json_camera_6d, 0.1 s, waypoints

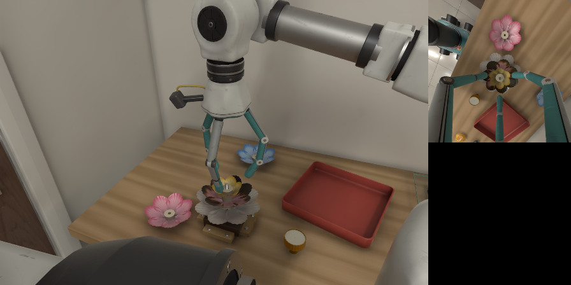R 27 64 588, 4 84 54, 41 -51 76, 67, tips 0 -40 199, 34 20 199, -34 20 199. Camera 487, -4 -85 -52
{"arm": {"position": [0.027, 0.064, 0.588], "rotation": [-0.912, -0.188, 0.365, 0.408, -0.506, 0.759], "gripper": 0.067, "thumb": [0.000, -0.040, 0.199], "index": [0.034, 0.020, 0.199], "middle": [-0.034, 0.020, 0.199]}}

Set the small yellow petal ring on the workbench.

{"arm": {"position": [0.026, 0.067, 0.592], "rotation": [-0.905, -0.190, 0.381, 0.423, -0.495, 0.759], "gripper": 0.067, "thumb": [0.000, -0.040, 0.199], "index": [0.035, 0.020, 0.199], "middle": [-0.035, 0.020, 0.199]}}
